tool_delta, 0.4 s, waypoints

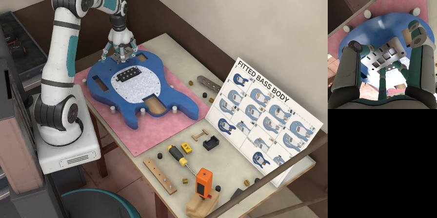R -209 1250 1466, 1 100 0, 67 0 -74, 56, tips 0 -36 146, 89 -29 145, 21 30 146, -20 29 146, -89 -29 145. Base. Camera 1354, -1 74 67, 100 2 0

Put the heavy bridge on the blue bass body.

R472480509500499514485t500527487i500500500m494478491r505478492l500500500 B500500500
